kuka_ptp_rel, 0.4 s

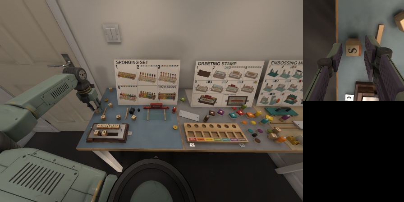R joints -85 104 96 90 75 84 -7, 655 355 41, 0 0 -100, 6 -100 0, 35. Torso joints 609. Base. Head 0 46. Camera 237 0 540, 70 0 -72, 0 -100 0

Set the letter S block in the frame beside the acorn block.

PTP_REL {A1 -0.10, A2 0.00, A3 -0.01, A4 0.13, A5 0.01, A6 -0.02, A7 -0.04}
GRIP(19.2)
